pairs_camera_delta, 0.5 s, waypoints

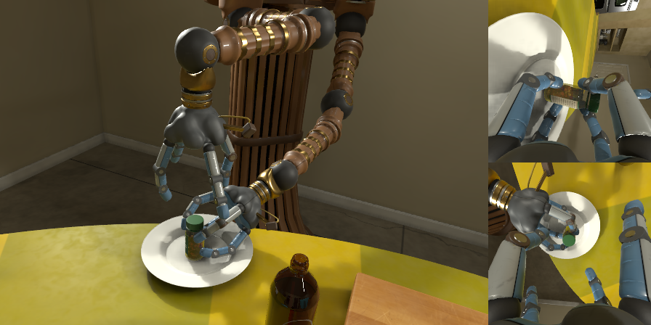R -105 46 796, -7 89 45, -86 18 -48, 114, tips 0 -67 186, 130 0 171, 0 66 186, -130 0 171. L -111 180 868, -76 52 -39, 30 -26 -92, 54, tips 0 36 178, 34 3 178, -2 -38 178, -39 0 179. Camera 614, 7 -89 -45

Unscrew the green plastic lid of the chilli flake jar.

R: position x=+0 y=+0 z=+0 grip=+82 thumb thumb_x=+0 thumb_y=-43 thumb_z=-7 index index_x=-20 index_y=+0 index_z=+8 middle middle_x=+0 middle_y=+44 middle_z=-7 ring ring_x=+20 ring_y=+0 ring_z=+8 | L: position x=+0 y=+3 z=+2 rotation rx=+0.0 ry=+0.2 rz=-0.3 grip=-15 thumb thumb_x=-1 thumb_y=-8 thumb_z=-3 index index_x=-10 index_y=-10 index_z=-4 middle middle_x=+10 middle_y=+10 middle_z=-4 ring ring_x=+17 ring_y=+8 ring_z=-7
